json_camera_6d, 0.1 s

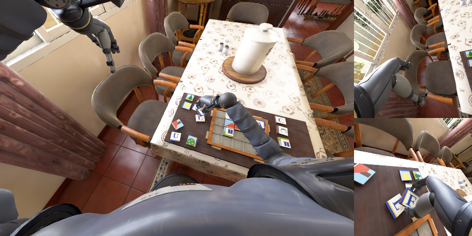R 153 -48 720, -2 51 86, -47 -76 45, 51, tips 15 13 124, 23 79 125, 6 79 125, -10 43 56, -22 42 51. L -216 -203 405, 0 54 84, 18 83 -53, 96, tips 15 12 123, 21 -106 124, 4 -106 125, -13 -107 122, -28 -104 102. Base. Camera 653, 0 -54 -84
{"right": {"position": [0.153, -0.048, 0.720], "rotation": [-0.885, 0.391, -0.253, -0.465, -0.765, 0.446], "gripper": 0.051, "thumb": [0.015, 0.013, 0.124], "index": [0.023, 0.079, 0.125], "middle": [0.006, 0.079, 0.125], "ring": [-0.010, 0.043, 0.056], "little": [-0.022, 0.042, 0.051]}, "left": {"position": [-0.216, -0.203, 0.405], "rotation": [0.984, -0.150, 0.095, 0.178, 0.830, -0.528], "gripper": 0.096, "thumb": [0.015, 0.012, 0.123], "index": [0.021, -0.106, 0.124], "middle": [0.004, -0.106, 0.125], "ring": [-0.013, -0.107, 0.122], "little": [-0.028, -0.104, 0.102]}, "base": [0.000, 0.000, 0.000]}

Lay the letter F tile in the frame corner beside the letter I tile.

{"right": {"position": [0.180, -0.049, 0.719], "rotation": [-0.947, 0.271, -0.175, -0.322, -0.818, 0.476], "gripper": 0.036, "thumb": [0.016, 0.023, 0.123], "index": [0.023, 0.074, 0.124], "middle": [0.007, 0.073, 0.124], "ring": [-0.010, 0.043, 0.056], "little": [-0.021, 0.041, 0.051]}, "left": {"position": [-0.215, -0.203, 0.405], "rotation": [0.984, -0.150, 0.095, 0.178, 0.830, -0.528], "gripper": 0.096, "thumb": [0.015, 0.012, 0.123], "index": [0.021, -0.106, 0.124], "middle": [0.004, -0.106, 0.125], "ring": [-0.013, -0.107, 0.122], "little": [-0.028, -0.104, 0.102]}, "base": [0.000, 0.000, 0.000]}
